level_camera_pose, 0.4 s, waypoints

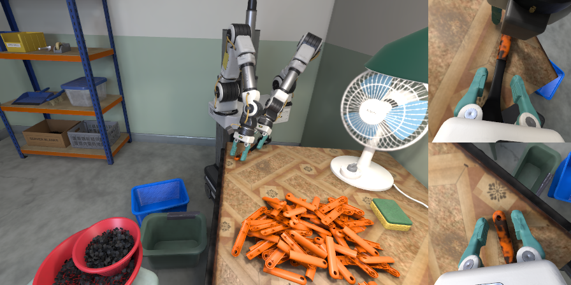R 109 494 776, -26 93 -27, -73 0 69, 38. L 189 489 861, -45 74 -49, -73 0 68, 38. Camera 1215, 1 49 87, 100 -2 0
R527624444474593473427500569038 L547622465455574451427500568038

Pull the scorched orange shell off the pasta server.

R527626444474593473427500569038 L547625465
